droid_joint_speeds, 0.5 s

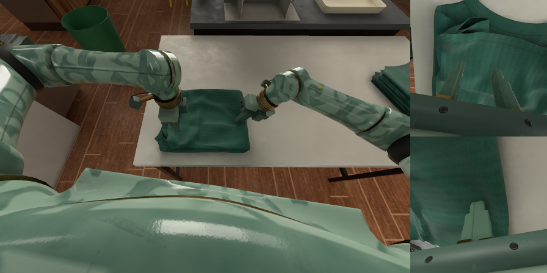R joints 67 40 -76 105 -121 79 28, 447 -84 19, -6 46 -89, 12 -88 -46, 0. L joints 86 41 -89 128 111 -110 40, 373 136 76, 1 0 -100, 99 13 1, 41. Torso joints 276. Base. Head 8 66. Camera 151 9 487, 40 6 -91, 14 -99 0

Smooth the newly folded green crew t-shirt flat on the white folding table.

[0.00, 0.00, 0.00, 0.00, 0.00, 0.00, 0.00, 1.00, -0.05, -0.29, -0.12, 0.01, -0.15, 0.03, 0.30, 0.65, 0.000, 0.000, 0.000, 0.000, 0.00, 0.00]
